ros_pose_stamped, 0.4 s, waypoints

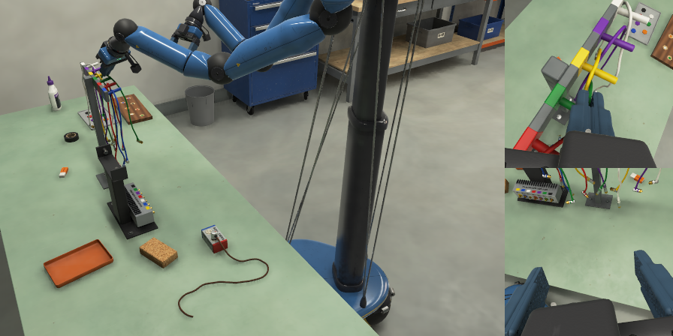R 563 -327 402, 46 53 -71, 76 -65 1, 94. L 787 -74 446, 51 -45 -73, -66 -75 0, 3. Base. Camera 346 1512 1056, -3 -84 -54, -100 5 -2
right_pose: {position: {x: 0.5633, y: -0.3267, z: 0.4019}, orientation: {x: -0.840, y: -0.389, z: -0.346, w: 0.154}}
right_gripper: {position: 0.0938}
left_pose: {position: {x: 0.7867, y: -0.0741, z: 0.4464}, orientation: {x: 0.872, y: -0.326, z: 0.342, w: 0.128}}
left_gripper: {position: 0.0032}
base: {forward: 0.0000, left: 0.0000, turn_left: 0.000}

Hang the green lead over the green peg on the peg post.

right_pose: {position: {x: 0.5632, y: -0.3265, z: 0.4020}, orientation: {x: -0.840, y: -0.389, z: -0.346, w: 0.154}}
left_pose: {position: {x: 0.8011, y: -0.0660, z: 0.4425}, orientation: {x: 0.843, y: -0.394, z: 0.331, w: 0.155}}
left_gripper: {position: 0.0142}
base: {forward: 0.0001, left: 0.0000, turn_left: 0.000}
